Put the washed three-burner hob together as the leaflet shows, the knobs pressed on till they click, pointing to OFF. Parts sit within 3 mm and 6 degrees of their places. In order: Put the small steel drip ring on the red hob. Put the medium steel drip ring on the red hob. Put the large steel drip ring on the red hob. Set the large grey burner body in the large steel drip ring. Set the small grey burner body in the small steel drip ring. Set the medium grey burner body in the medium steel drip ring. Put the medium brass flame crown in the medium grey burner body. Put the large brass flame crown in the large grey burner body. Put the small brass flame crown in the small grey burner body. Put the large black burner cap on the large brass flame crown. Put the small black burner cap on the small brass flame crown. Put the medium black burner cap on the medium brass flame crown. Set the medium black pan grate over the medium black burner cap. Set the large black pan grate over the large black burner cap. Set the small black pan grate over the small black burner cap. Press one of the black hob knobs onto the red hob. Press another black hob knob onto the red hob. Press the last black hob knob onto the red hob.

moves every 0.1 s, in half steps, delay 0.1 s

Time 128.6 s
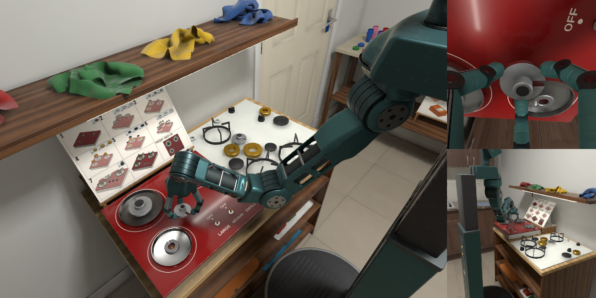C542 R451675371481596479523484404050t500468652i529517653m470517652e524649371

R446480451455550521500
R449480457456550519500
R449480464456552516500
R452480470459554513500
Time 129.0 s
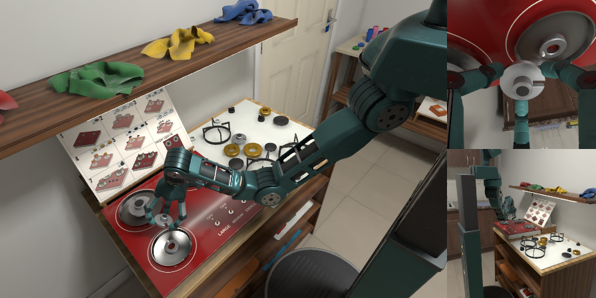C542 R441672362460584464496459409050t500468652i529517653m470517652e521646371

R455480475459554510500
R461482478458554506500
R464484485459556503500
R467486491460558499500
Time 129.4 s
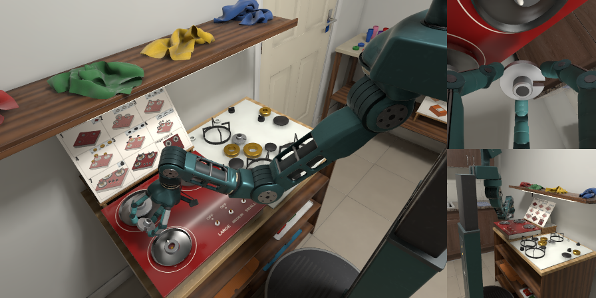C542 R432667357441570460468434432050t500468652i529517653m470517652e519644371

R472488495463558497500
R477490498464558494500
R482494500464556491500
R485498504464556488500
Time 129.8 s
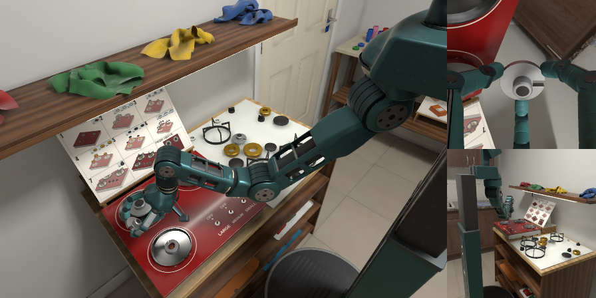C542 R425665356427563472443422475050t500468652i529517653m470517652e517642371

R491502505466558484500
R497506505466558481500
R503508503469556479500
R511510504470556476500
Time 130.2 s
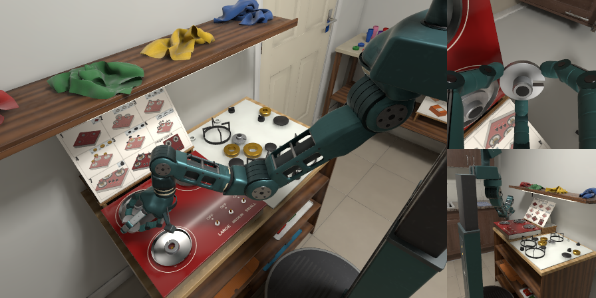C542 R424666357426566485432428514050t500468652i529517653m470517652e515640371

R517512502471556472500
R521512501473556470500
R526514497473554468500
R532514494475554464500
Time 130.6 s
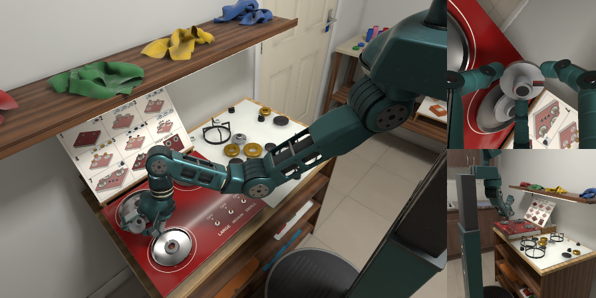C542 R429669357440580499435451558050t500468652i529517653m470517652e514638371

R538514492478552461500
R542512488480552460500
R550514485480550457500
R553512482483548454500
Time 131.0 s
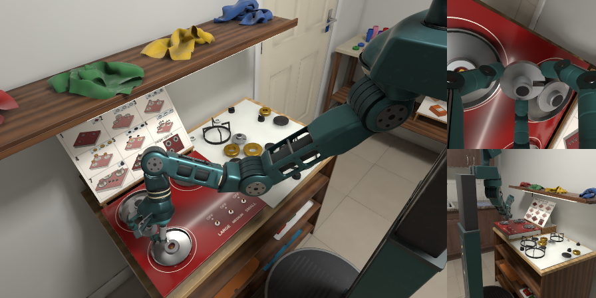C542 R437672356462593504449476583050t500468652i529517653m470517652e512635371

R553514482486544455500
R549516480487538459500
R538524487492528468500
R525534492496516480500
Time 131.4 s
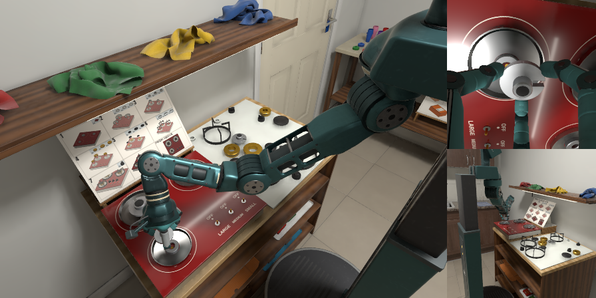C542 R448676352493600501472497596050t500468652i529517653m470517652e511634371

R513530497498506491500
R504516499
R500502500500500500500
hold
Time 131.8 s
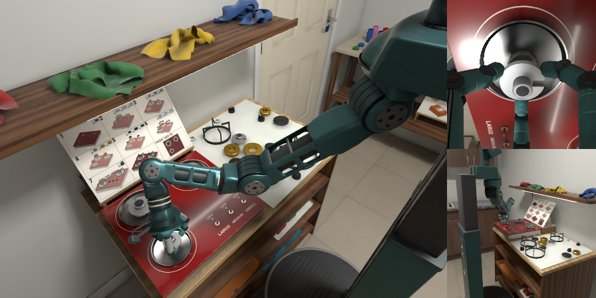C542 R450681351499600500476500597050t500468652i529517653m470517652e511635371

hold
R497500500
R495502497500502500500
R491504495
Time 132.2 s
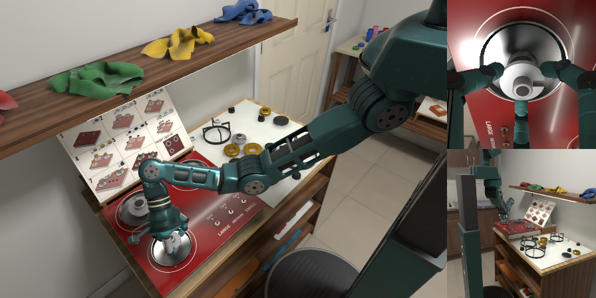C542 R450681351500600500477500597050t500468652i529517653m470517652e511634371

R493504495
R497504497
R500506500
R501510502
